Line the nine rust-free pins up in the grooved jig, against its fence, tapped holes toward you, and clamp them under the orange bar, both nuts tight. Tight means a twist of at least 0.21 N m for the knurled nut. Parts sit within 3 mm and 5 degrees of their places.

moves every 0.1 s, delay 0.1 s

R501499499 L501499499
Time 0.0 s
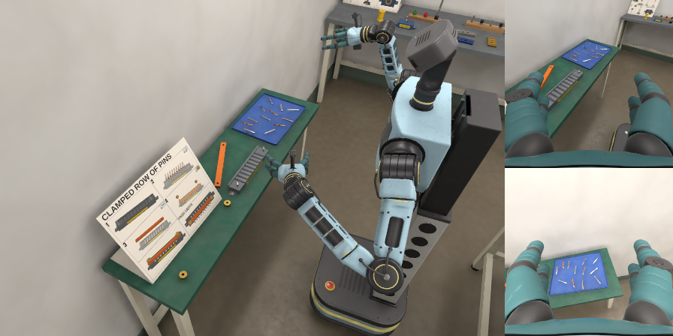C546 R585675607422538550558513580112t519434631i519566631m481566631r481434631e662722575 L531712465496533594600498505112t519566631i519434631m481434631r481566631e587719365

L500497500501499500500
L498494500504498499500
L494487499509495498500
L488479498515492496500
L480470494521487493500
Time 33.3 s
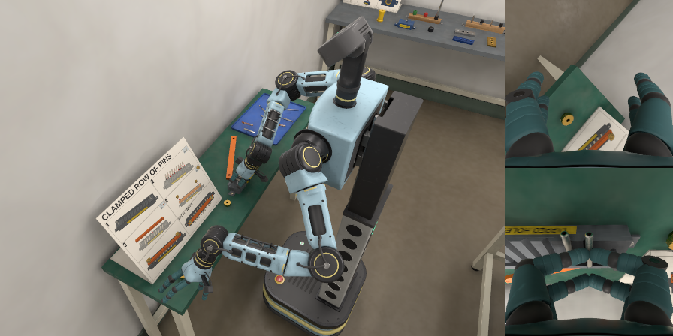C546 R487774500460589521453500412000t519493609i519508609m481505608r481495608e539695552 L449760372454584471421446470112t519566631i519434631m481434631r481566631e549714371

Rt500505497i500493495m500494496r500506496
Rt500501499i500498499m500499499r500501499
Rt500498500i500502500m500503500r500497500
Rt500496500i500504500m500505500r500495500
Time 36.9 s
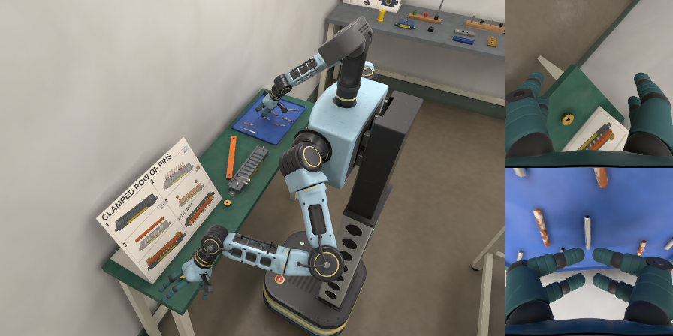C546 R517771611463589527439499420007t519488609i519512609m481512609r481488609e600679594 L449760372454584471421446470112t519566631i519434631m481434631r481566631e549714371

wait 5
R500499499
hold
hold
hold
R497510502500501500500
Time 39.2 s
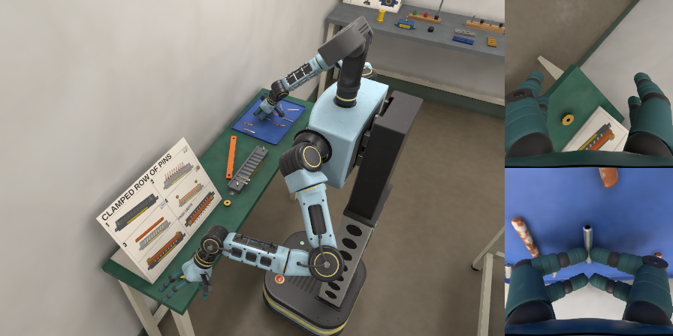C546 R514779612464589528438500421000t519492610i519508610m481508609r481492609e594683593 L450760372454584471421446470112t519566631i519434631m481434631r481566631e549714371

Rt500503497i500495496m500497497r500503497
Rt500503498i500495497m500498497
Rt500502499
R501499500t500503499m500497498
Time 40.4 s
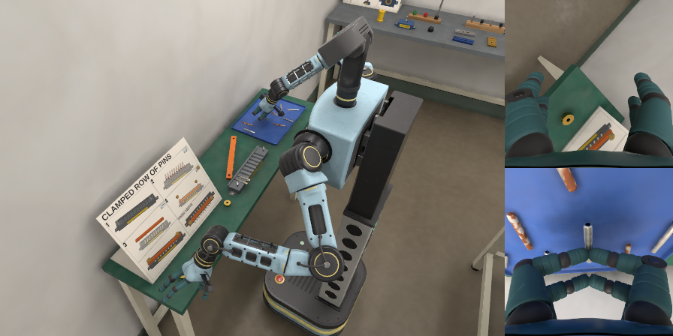C546 R512771601464589527440500420000t519493609i519507609m481506607r481494608e595680593 L450760372454584471421446470112t519566631i519434631m481434631r481566631e549714371

R488483438500497500500t500505496i500492494m500494496r500506496
R487485437500497500500t500506496i500491493m500493495r500507495
R487487437500497500500t500507495i500490492r500507494e470500495
R487488437500497500500i500489491m500492494r500508493e465499493
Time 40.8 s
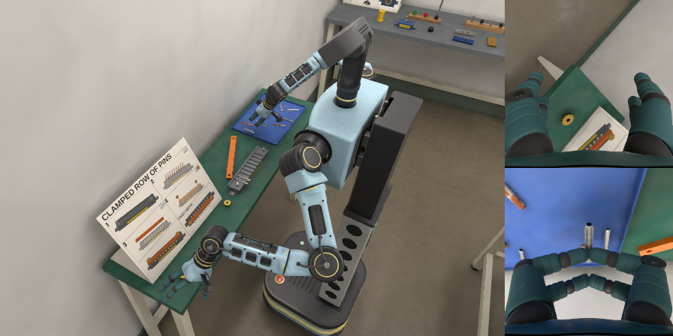C546 R508766585463589527442500419000t519493609i519507609m481506607r481495608e591680593 L450760372454584471421446470112t519566631i519434631m481434631r481566631e549714371

R488489437500496500500t500505497i500492494m500495497r500505496e463500491
R488491436t500503498i500495496m500498498r500502498e461502489
R488492437500497500500e458505485
R488493436499497500500r500503498e456507481
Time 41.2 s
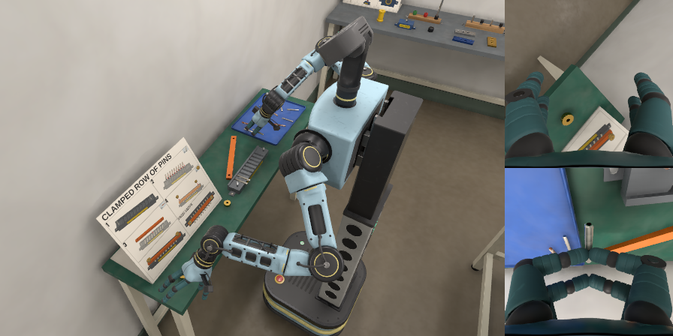C546 R502762562462589525445501417000t519493609i519507609m481506608r481494608e576680590 L449760372454584471421446470112t519566631i519434631m481434631r481566631e549714371

R488495436499496500500m500497498e456508478
R488496436e455509474
R488498436500496500500e455509471
R488500436e456512467
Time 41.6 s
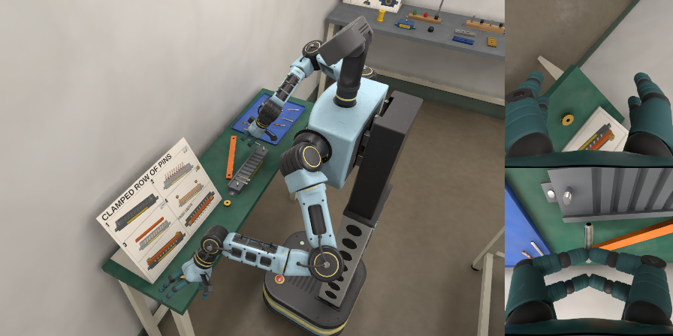C546 R498761542462589524448501415000t519493609i519507609m481506607r481494608e561683582 L449760372454584471421446470112t519566631i519434631m481434631r481566631e549713371

R488502436500496501500e458511464
R488504437499497501500
R489508442499497501500i500494496
R491511449499497500500t500504497i500493494m500495497r500505497
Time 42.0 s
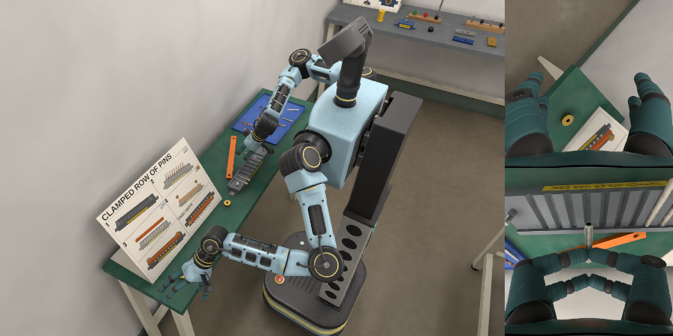C546 R493762522461589523451501413000t519493609i519507609m481506607r481494608e548687571 L449760372454584471421446470112t519566631i519434631m481434631r481566631e549714371

R494513464t500505496i500492493m500494496r500506496
R497513478t500506496i500491493r500507495
R500509490t500506495i500490491m500493494r500507494
R501505496t500506496i500491493m500494496r500506496
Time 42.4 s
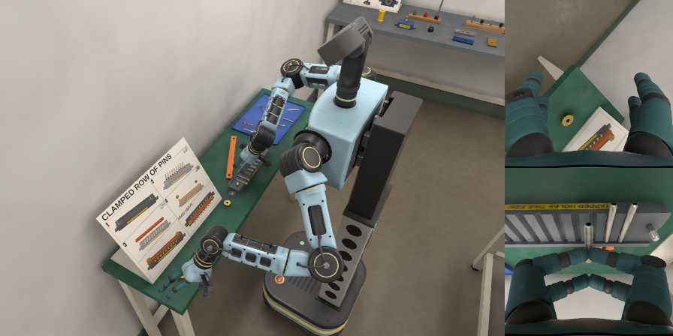C546 R491766511461589522452501412000t519493609i519507609m481506607r481494608e544690564 L449760372454584471421446470112t519566631i519434631m481434631r481566631e549714371

Rt500504498i500494495m500497498r500503498
Rt500503498i500495496
hold
Rr500503498
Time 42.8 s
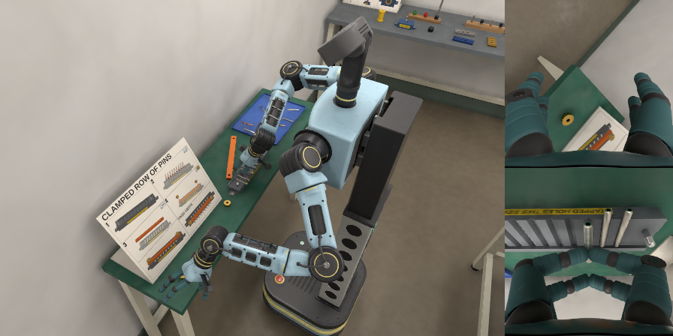C546 R491767510460589521453500412000t519493609i519507609m481506608r481494608e543691563 L449760372454584471421446470112t519566631i519434631m481434631r481566631e549714371

Rm500497498
hold
R502500501
hold
hold
R501499501
R501499501
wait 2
R501509501
R501517501
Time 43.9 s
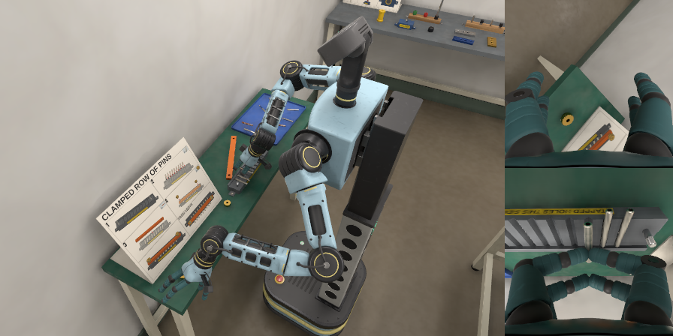C546 R491767510460589521453500412000t519493609i519507609m481506608r481494608e544691563 L449760372454584471421446470112t519566631i519434631m481434631r481566631e549714371

R501519501
R501516500
R499509501
R498504502
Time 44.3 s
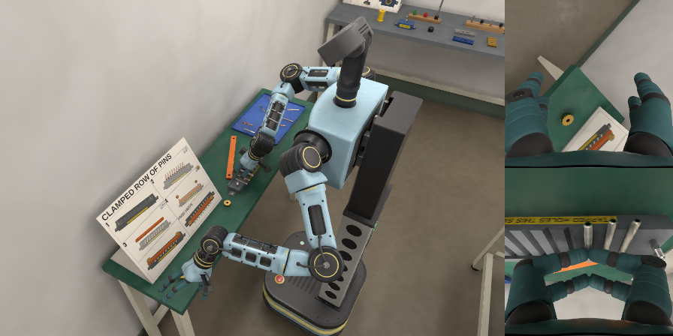C546 R491773511461589521453500412000t519493609i519507609m481506608r481494608e544694562 L449760372454584471421446470112t519566631i519434631m481434631r481566631e549714371

R498501502
hold
hold
Rt500504497i500493495m500496497r500504497
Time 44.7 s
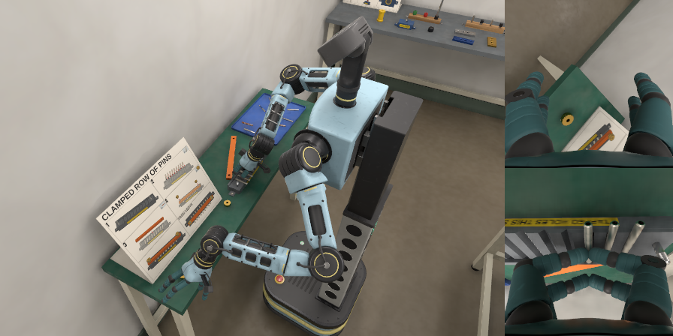C546 R490773511460589521453500412000t519493609i519507609m481506608r481494608e544695562 L449760372454584471421446470112t519566631i519434631m481434631r481566631e549714371

Rt500505496i500492494m500495496r500505496
Ri500491493m500494496r500506495
Rt500504497i500493495m500495497r500505497
Rt500501499i500498498m500498499r500502499
Rt500499500i500501500m500501500r500499500
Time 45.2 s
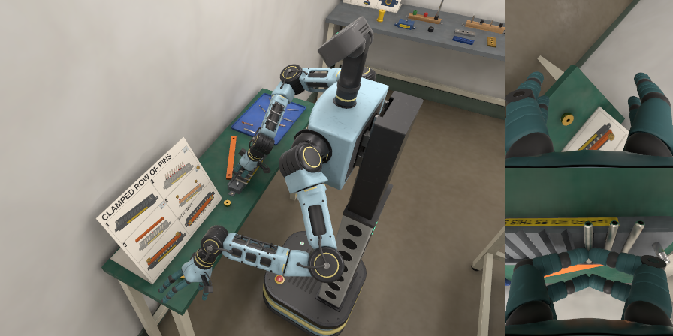C546 R490773511460589521453500412000t519493609i519507609m481506607r481494608e544695562 L449760372454584471421446470112t519566631i519434631m481434631r481566631e549714371

Rt500496500i500504500m500504500r500496500
Rt500495500i500505500m500504500r500496500
Rm500504500r500496500
Rm500503501r500497501
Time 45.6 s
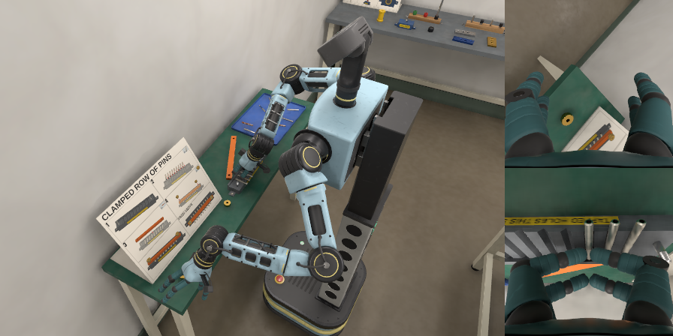C546 R490773511460589521453500412006t519489609i519511609m481509608r481491608e544695562 L449760372454584471421446470112t519566631i519434631m481434631r481566631e549714371

hold
R501499500
R501495500
R502488501
R505479507r500499500e502486509
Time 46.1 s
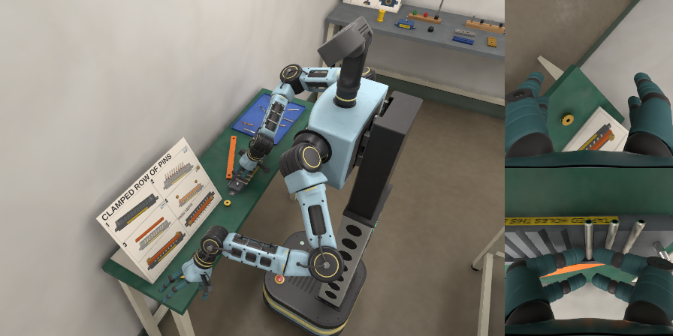C546 R490773511460589521453500412008t519488609i519512609m481511609r481489609e544694562 L449760372454584471421446470112t519566631i519434631m481434631r481566631e549714371

R509473516501500501500e507480518
R519474535502500503500e519478532
R529479553503500506500e534478545
R538486566505501509500
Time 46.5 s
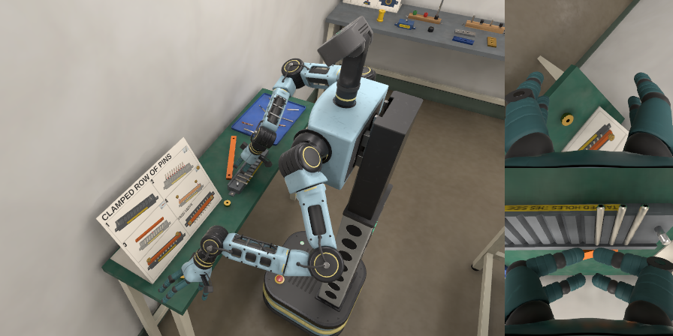C546 R492766515459589522453500412008t519488609i519512609m481512609r481488609e546689567 L449760372454584471421446470112t519566631i519434631m481434631r481566631e549713371

R542492572506501512500
R543495573507501513500
R543498573507501513500
R544499573506501511500e593503536
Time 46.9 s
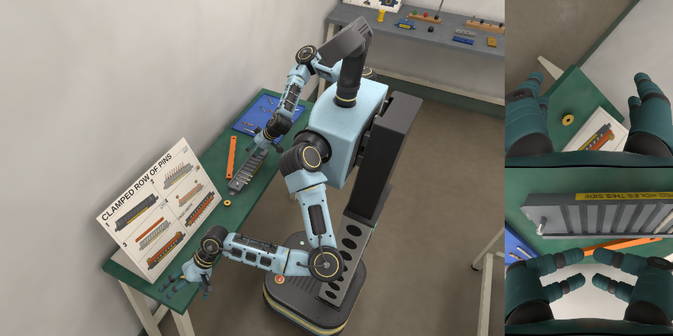C546 R504762537450582527453500412008t519488609i519512609m481512609r481488609e563684583 L449760372454584471421446470112t519566631i519434631m481434631r481566631e549714371

R544501573e606507527
R544502575502501502500e609503515
R544504576500501497500e603495503
R543505577497501492500
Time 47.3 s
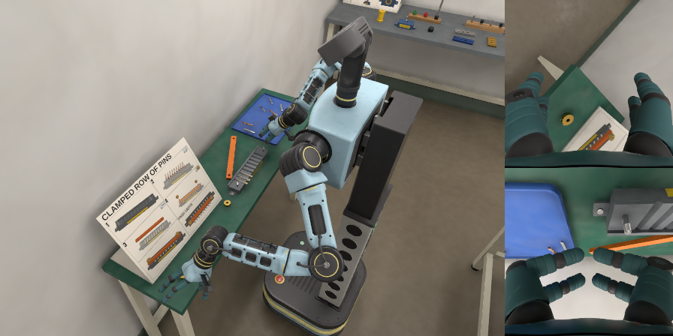C546 R519762563443576531452499412008t519488609i519512609m481512609r481488609e602684593 L450760372454584471421446470112t519566631i519434631m481434631r481566631e549714371

R542506576495501489500
R541507575493501487500
R539508573493501487500
R536510568494500490500
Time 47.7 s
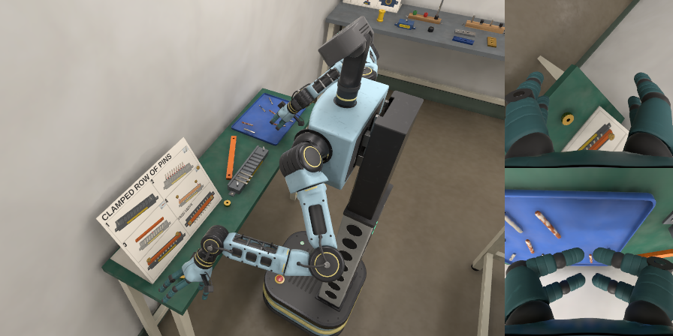C546 R531765583452583527452501412008t519488609i519512609m481512609r481488609e620681590 L450760372454584471421446470112t519566631i519434631m481434631r481566631e549714371

R532512560495500493500
R524513545
R516513529
R509510515
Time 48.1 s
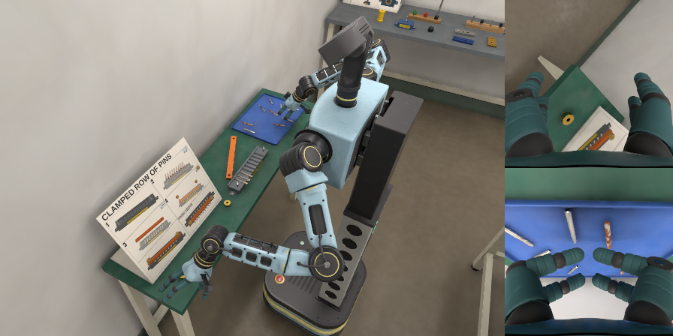C546 R542769603459589522451499413008t519488609i519512609m481512609r481488609e629679587 L450760372454584471421446470112t519566631i519434631m481434631r481566631e549714371

hold
hold
hold
hold
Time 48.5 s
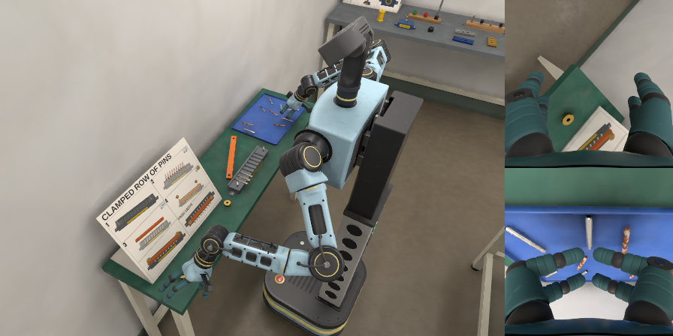C546 R544771607460589522451500413008t519488609i519512609m481512609r481488609e629680586 L450760372454584471421446470112t519566631i519434631m481434631r481566631e549714371

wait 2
R500500499
hold
R499500499
hold
R500499499
hold
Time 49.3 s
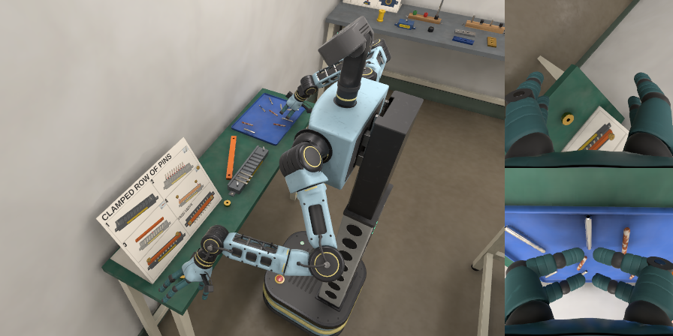C546 R543771607460589522451500413008t519488609i519512609m481512609r481488609e628680587 L450760372454584471421446470112t519566631i519434631m481434631r481566631e549714371

hold
hold
R496511502
R493520504
R492524504
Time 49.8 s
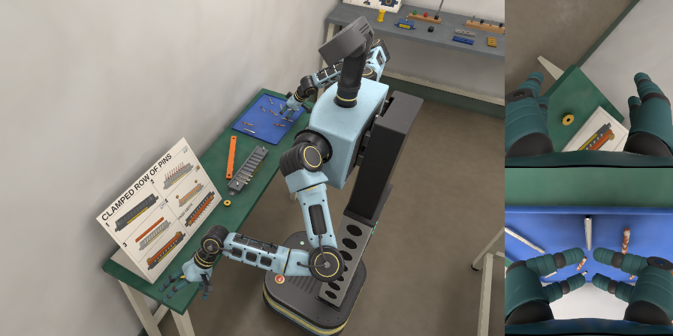C546 R543773607460589522451500413008t519488609i519512609m481512609r481488609e628680587 L450760372454584471421446470112t519566631i519434631m481434631r481566631e549714371

R495519503
R498511501
R500505500
hold
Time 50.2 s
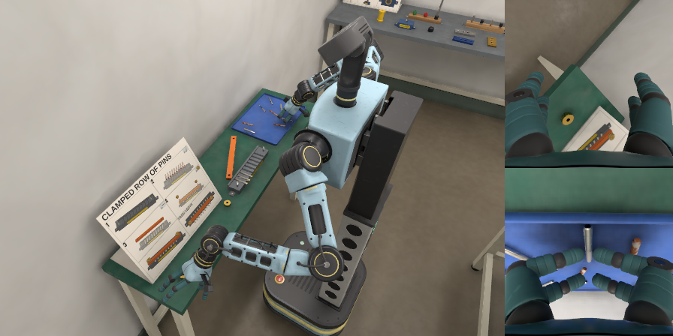C546 R541779608460589522451500413008t519488609i519512609m481512609r481488609e622681589 L450760372454584471421446470112t519566631i519434631m481434631r481566631e549714371

hold
hold
Rt500505500i500495500m500495500r500505500
hold
Rt500505500i500495500r500505500
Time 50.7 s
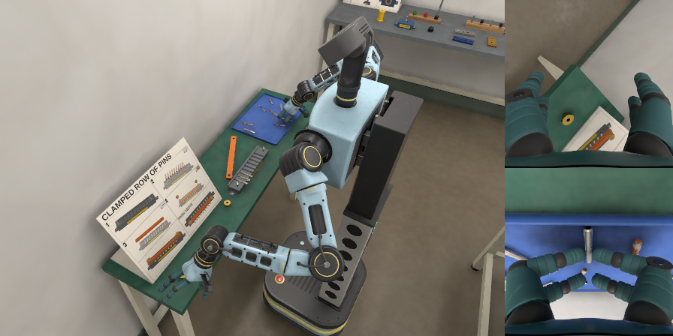C546 R541779608460589522451500413002t519491609i519509609m481509609r481491609e622681589 L450760372454584471421446470112t519566631i519434631m481434631r481566631e549714371

Rt500505500i500495500m500495500r500505500
Rt500501499i500498498m500499499r500501499
Rt500502497i500496496m500497497r500503497
Rm500498497
